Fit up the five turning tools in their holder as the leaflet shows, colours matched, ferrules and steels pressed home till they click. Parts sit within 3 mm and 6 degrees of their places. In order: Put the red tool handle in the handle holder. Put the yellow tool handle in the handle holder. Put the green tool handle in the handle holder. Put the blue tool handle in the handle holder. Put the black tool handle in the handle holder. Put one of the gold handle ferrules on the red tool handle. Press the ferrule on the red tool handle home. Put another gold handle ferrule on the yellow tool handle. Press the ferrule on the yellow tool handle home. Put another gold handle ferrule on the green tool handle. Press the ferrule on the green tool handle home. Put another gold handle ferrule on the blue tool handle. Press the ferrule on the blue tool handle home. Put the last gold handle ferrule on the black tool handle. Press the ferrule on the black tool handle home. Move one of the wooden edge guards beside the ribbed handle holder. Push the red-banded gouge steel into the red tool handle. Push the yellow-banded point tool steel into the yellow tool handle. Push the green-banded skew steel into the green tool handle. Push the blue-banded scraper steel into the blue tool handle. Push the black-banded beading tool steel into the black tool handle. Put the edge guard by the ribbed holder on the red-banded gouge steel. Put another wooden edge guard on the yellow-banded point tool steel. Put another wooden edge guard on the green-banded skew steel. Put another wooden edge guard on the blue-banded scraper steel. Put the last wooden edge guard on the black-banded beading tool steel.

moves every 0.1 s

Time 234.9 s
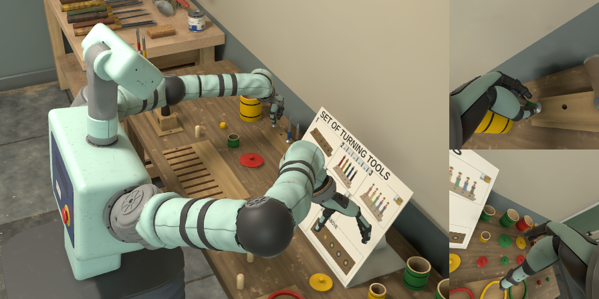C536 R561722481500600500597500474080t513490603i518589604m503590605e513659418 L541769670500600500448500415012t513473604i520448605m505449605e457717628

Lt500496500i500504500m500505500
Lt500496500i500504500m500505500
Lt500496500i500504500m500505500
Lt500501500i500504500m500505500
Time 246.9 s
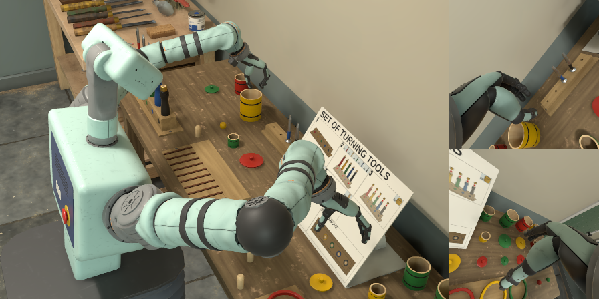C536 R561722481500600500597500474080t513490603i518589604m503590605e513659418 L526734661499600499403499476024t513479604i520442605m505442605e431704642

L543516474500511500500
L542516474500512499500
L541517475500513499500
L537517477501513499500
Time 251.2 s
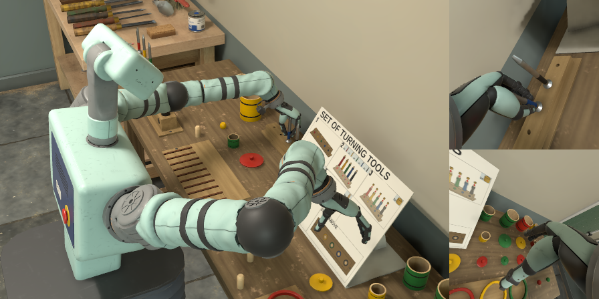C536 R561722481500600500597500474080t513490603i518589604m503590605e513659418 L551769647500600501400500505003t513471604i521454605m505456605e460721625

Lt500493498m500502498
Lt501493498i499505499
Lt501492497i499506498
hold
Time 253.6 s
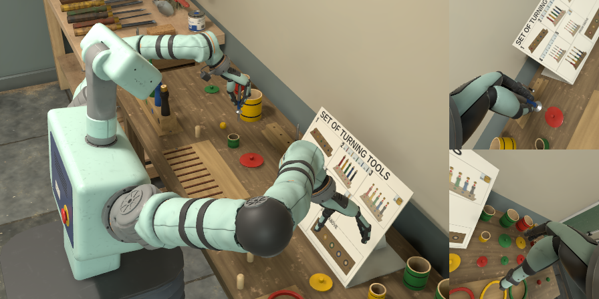C536 R561722481500600500597500474080t513490603i518589604m503590605e513659418 L509724621501600500400501495000t511468604i521455606m505457604e417695644

hold
hold
hold
B499504500
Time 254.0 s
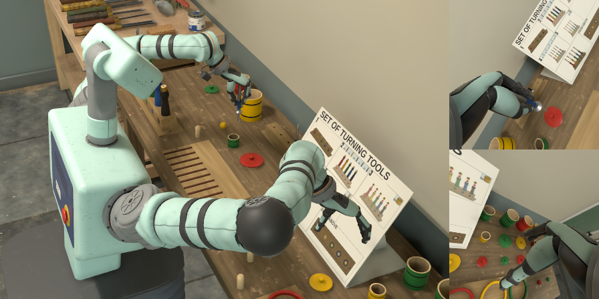C536 R561722481500600500597500474080t513490603i518589604m503590605e513659418 L509725621500600499400500495000t511468604i521455606m505457604e417695644

B496513500
B493522500
B490530500
B488538499
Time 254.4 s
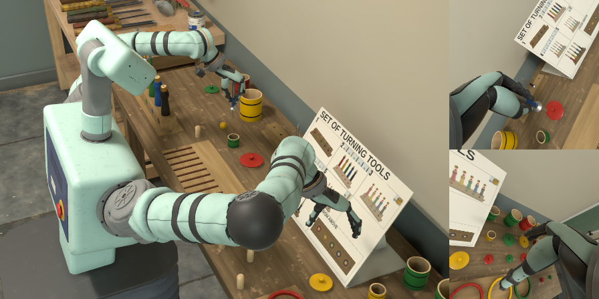C536 R555722488500600500597501474080t513490603i518589604m503590605e507659425 L503724627500600500400500495000t511468604i521455606m505457604e410695651

B486545499
B483551500
B482557500
B481560499
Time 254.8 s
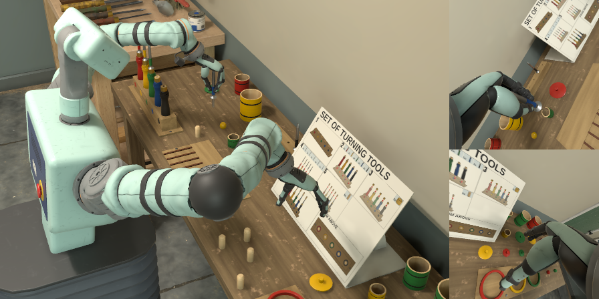C536 R539722505500600500597500474080t513490603i518589604m503590605e491659443 L488724645500600500400500495000t511468604i521455606m505457604e395695669

B480563499
B479564500
B479564500
B480563499
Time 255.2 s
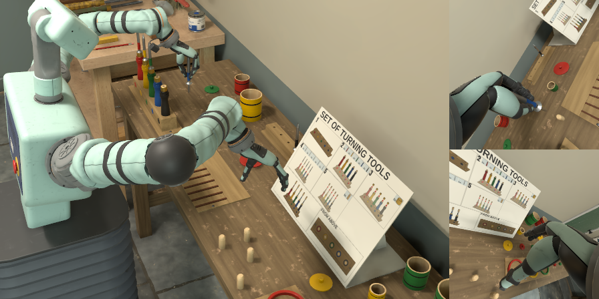C536 R519722527500600500597500474080t513490603i518589604m503590605e471659465 L468725668500600499400500495000t511468604i521455606m505457604e376695691

B481560499
B482556500
B484551500
B486545500
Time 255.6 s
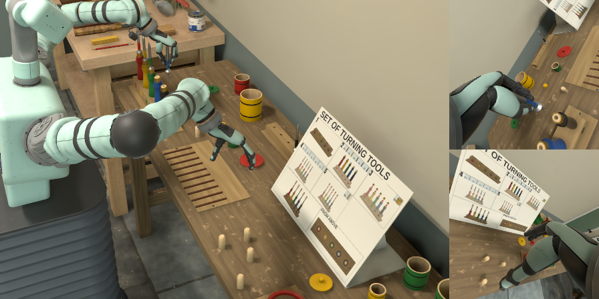C536 R501721547500600500597500474080t513490603i518589604m503590605e454659484 L450725688500600499400500495000t511468604i521455606m505457604e359695711

B488538500
B490530499
B493522499
B496513500
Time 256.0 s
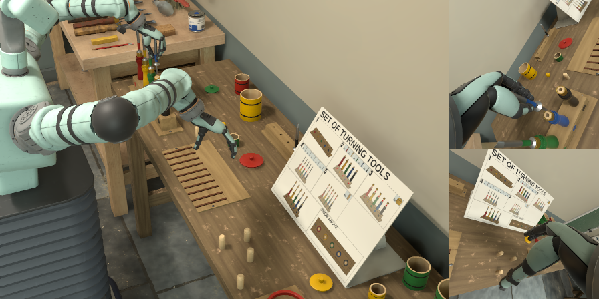C536 R492721557500600500597500474080t513490603i518589604m503590605e444659495 L441725698500600499400500496000t511468604i521455606m505457604e350695722

hold
L501498497
hold
hold
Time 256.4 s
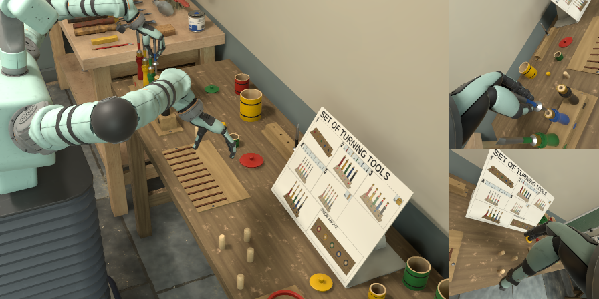C536 R492722558500600500596500474080t513490603i518589604m503590605e443659496 L441725698500600499400500496000t511468604i521455606m505457604e349695722

hold
hold
hold
hold
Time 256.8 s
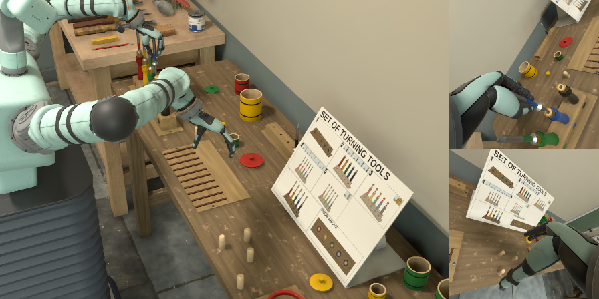C536 R491722559500600500597500474080t513490603i518589604m503590605e443659496 L440725699500600499400500496000t511468604i521455606m505457604e348695722

hold
hold
hold
hold
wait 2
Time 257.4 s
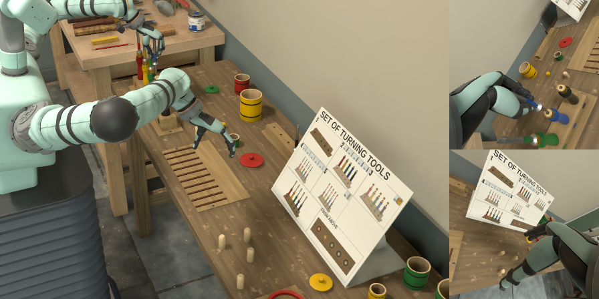C536 R491722558500600500597500474080t513490603i518589604m503590605e443659496 L440725699500600499400500496000t511468604i521455606m505457604e348695722

L499504502501500499500
L500510504501500498500
L500510503
L499509501
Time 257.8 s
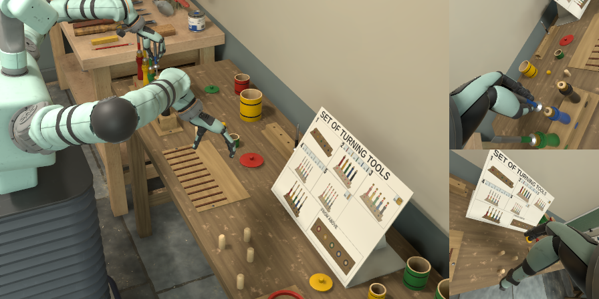C536 R491722558500600500597500474080t513490603i518589604m503590605e443659496 L441728700502600500400502496000t511468604i521455606m505457604e347697722

L499507500
L499506499
L499503499
hold
